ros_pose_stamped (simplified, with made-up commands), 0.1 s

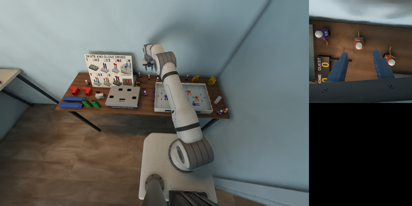R 797 242 919, 20 3 -98, 16 -99 0, 44. Base. Head 3 58. Camera -7 154 1584, 53 2 -85, 5 -100 0
pose: {position: {x: 0.7969, y: 0.2421, z: 0.9191}, orientation: {x: -0.992, y: -0.080, z: -0.099, w: 0.006}}
gripper: {position: 0.0439}
base: {forward: 0.0000, left: 0.0000, turn_left: 0.000}
head: {pan: 0.046, tilt: 1.009}

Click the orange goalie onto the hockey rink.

pose: {position: {x: 0.7971, y: 0.2412, z: 0.8857}, orientation: {x: -0.992, y: -0.080, z: -0.100, w: 0.006}}
base: {forward: 0.0002, left: 0.0000, turn_left: 0.000}
